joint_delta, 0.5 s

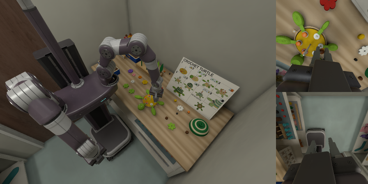R joints -10 14 43 93 0 29 0, 415 -124 122, 1 0 -100, 18 -98 0, 44. L joints 38 21 45 96 -21 17 100, 312 417 63, -4 10 -99, 87 48 1, 17. Torso joints 750. Base. Camera 668 -26 876, -49 37 -79, 65 76 -4

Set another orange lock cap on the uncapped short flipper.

R500500500500500500500500 L506496503503497502508483
